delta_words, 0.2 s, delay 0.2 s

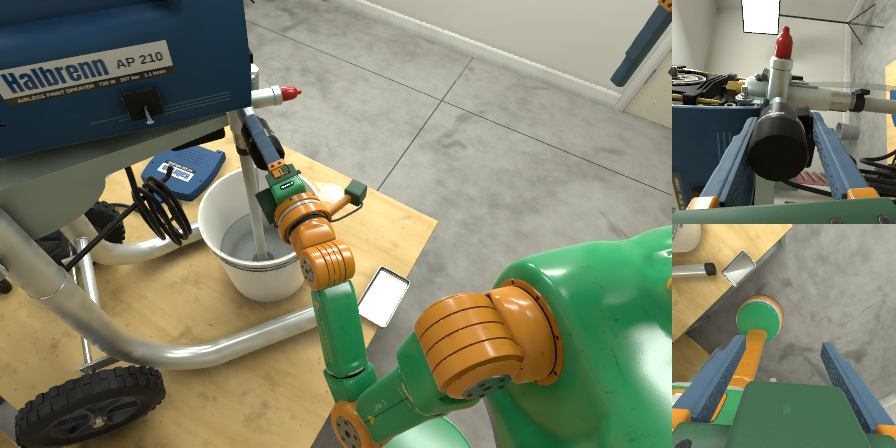R 426 305 468, 0 100 0, 97 0 24, 80. L -86 436 450, -45 -2 89, 16 98 11, 53. Camera 1023, 5 82 57, 100 -6 0

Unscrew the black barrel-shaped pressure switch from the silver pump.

R near 1 tipaway 0 L right 2 up 4 away 1 tipaway 16 cw 1 tipright 30 close 10
